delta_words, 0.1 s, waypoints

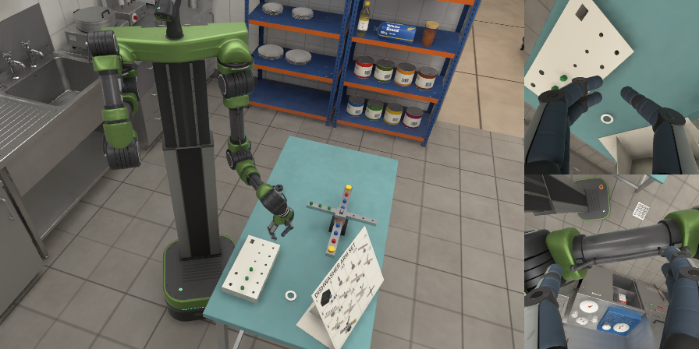R -470 792 1252, 0 100 0, 16 0 -99, 126, tips 0 -75 146, 12 74 147, -12 74 147. L 116 1432 1171, -12 99 -4, 93 12 34, 23, tips 0 21 145, 12 -20 147, -12 -19 146. Base. Camera 2451, 2 68 74, 100 -3 0

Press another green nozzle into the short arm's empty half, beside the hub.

R right 1 tipaway 0 L left 78 down 28 near 63 tipnear 1 tipleft 4 close 1t500500500i500499500m500500500 B500500500
